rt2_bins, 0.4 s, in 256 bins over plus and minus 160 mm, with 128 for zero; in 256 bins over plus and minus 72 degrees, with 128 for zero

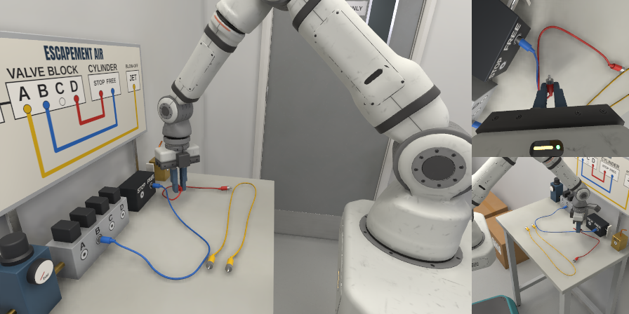R 605 -69 63, 0 -1 -100, -55 -83 1, 13. Base. Camera 219 510 418, 33 -88 -36, -93 -36 4

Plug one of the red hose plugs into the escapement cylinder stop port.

0 149 147 123 129 128 180 254 128 128 128
